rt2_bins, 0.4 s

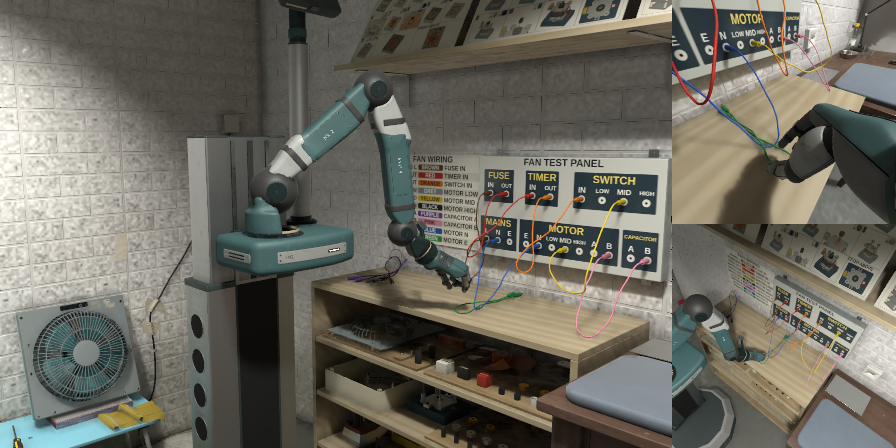R 261 449 66, -27 56 -78, 94 32 -10, 14, tips 15 26 125, 15 67 126, 7 44 74. Base. Camera 1241 -838 457, -75 65 -14, 66 75 -1

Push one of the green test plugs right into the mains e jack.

0 124 128 115 123 108 147 217 128 128 128 128 128 128 128 128 128 128 128 128
